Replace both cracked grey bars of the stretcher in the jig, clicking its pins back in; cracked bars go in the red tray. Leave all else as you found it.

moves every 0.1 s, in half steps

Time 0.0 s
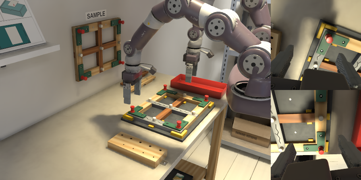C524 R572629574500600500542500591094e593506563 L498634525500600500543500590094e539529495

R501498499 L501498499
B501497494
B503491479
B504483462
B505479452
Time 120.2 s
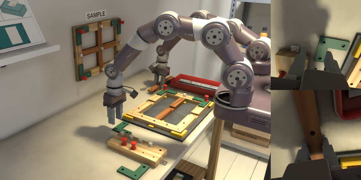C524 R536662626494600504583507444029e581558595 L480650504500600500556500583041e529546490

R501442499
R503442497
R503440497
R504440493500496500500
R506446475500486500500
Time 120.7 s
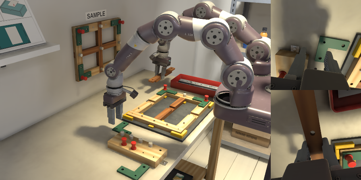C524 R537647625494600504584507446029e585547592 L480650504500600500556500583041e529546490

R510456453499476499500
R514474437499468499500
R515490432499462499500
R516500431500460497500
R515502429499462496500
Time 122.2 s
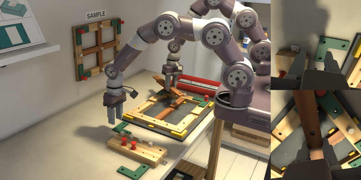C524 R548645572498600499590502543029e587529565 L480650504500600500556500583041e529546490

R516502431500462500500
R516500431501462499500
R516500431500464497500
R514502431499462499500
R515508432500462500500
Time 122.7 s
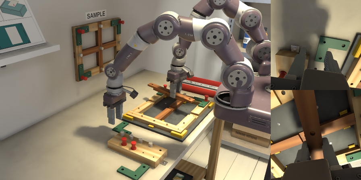C524 R551646554500600500570501572029e587528554 L480650504500600500556500583041e529546490

R515516435500464500500
R512532452500474500500
R507544470500484500500
R504532487
R503510497500498500500
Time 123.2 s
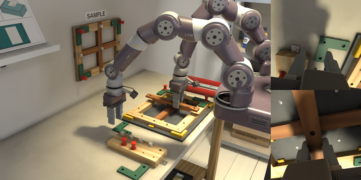C524 R553654545500600500556500583029e583533547 L479650504500600500556500583041e529546490

R503498500
hold
R503502500
R500516503
R501532504501500501500
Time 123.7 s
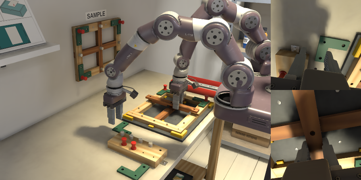C524 R553656545500600500556499583029e582534547 L480650504500600500556500583041e529546490

R501532504
R501524501
R503518500
R503516500
R501508501
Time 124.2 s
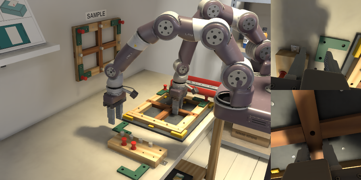C524 R553662545500600501556499583029e579539547 L480650504500600500556500583041e529546490

R501502501
hold
hold
R501502501501500499517
hold
R503502500
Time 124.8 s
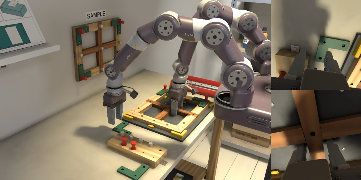C524 R553663545501600501556499583046e578540547 L480650504500600500556500583041e529546490

hold
R503486500 L513502502
R503466500 L528514503
R506448506 L540522506
R511438514 L542522506
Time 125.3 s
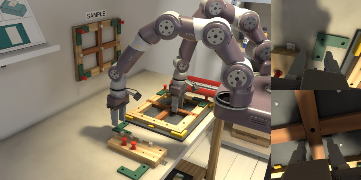C524 R553658545500600501556499583046e582535547 L483653504500600500556500583041e530546491

R524444533 L531516506
R543458559500500500500
R556474580 L506500500
R564482591
R567486594
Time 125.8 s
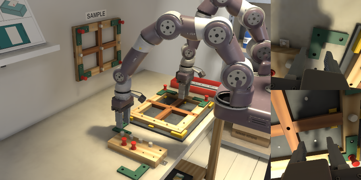C524 R564647561500600500556500583046e592525558 L488656505500600500556500583041e531546491

R565488593500500500500
R561490588
R553492574
R536494549
R517496523
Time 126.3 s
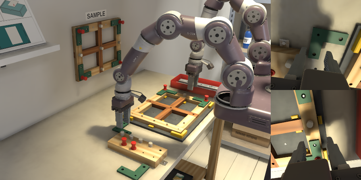C524 R577645581499600500556501583046e601522570 L488656505500600500556500583041e531546491

hold
hold
R503500500
R503500500499500499500 L503508500
L501526499500502500500
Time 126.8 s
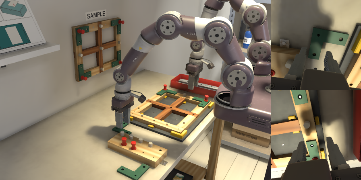C524 R578645582500600500556500583046e601522571 L488656505500600500556500583041e531546491

L500538500
L500542500
L503530500
hold
L500500500
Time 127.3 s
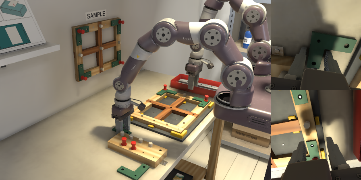C524 R578645582500600500556500583046e601522571 L488665505500600500557500582041e528552492

hold
L501498499500500500460
hold
hold
hold
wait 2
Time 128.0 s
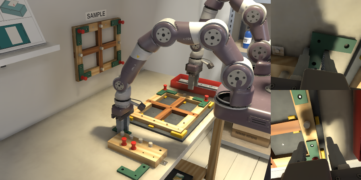C524 R578645582500600500556500583046e601522571 L488665505500600500557500582029e528552492

L501478501
L503456503
R503498500 L507442507
L515442516
L531454540
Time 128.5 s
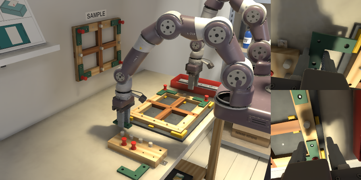C524 R578645582500600500556500583046e601522571 L489655507500600500557500582029e532545492

L546470564
L556486580
L560494584
L554498573
L543500556
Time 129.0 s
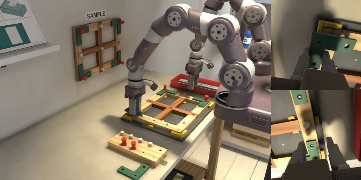C524 R578645582500600500556500583046e601522571 L502651526500600499557501582029e540541502

L524500530
L508500511
L501498501
L501498499500498500500
hold
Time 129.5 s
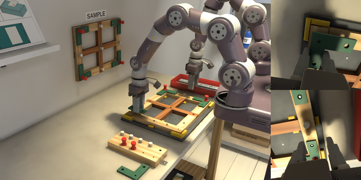C524 R578645582500600500556500583046e601522571 L505651530500600500557500582029e542541505

hold
L501510499
L501520499
L500522500
L500516500501500501500
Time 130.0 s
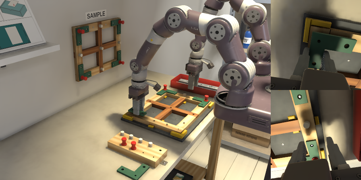C524 R578645582500600500556500583046e601522571 L505654530501600500556500583029e541543505

L503514500
L504512499
L501508499
hold
hold
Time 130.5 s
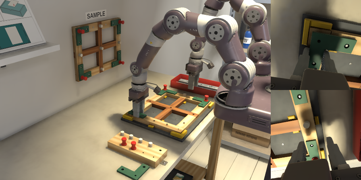C524 R578645582500600500556500583046e601522571 L505657530500600500556500583029e540545506

L501500499500500500512
hold
hold
hold
L501494499
L501476496
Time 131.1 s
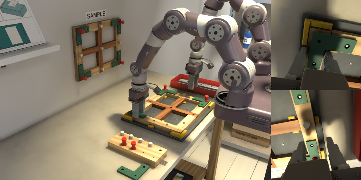C524 R578645582500600500556500583046e601522571 L505657530500600500556500583041e540545506

L500456489
L496450465
L495458435
L491476411
L490492398
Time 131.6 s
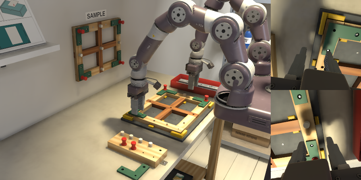C524 R578645582500600499556500583046e601522571 L503647518500600501556500583041e542536497

L490500390
L489500388
L489500388
L489500388
L490500387
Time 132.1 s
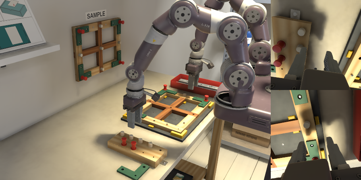C524 R578645582500600499556500583046e601522571 L500647492500600501556499583041e540534481

L490500390
L489500388
L489502388
L489502388
L490502390
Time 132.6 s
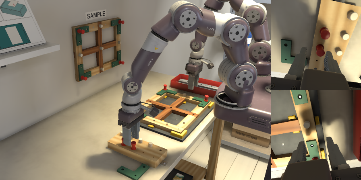C524 R578645582500600500556500583046e601522571 L497648460500600501556499583041e538535465

L490506392
L490512401499500501500
L492530429
L498544460
L502532484
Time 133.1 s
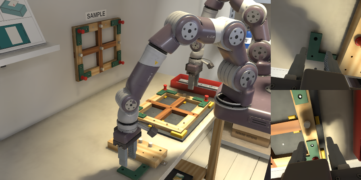C524 R578645582500600500556500583046e601522571 L494654439500600501556499583041e534542453

L501512496
hold
hold
L501516501
L500534503
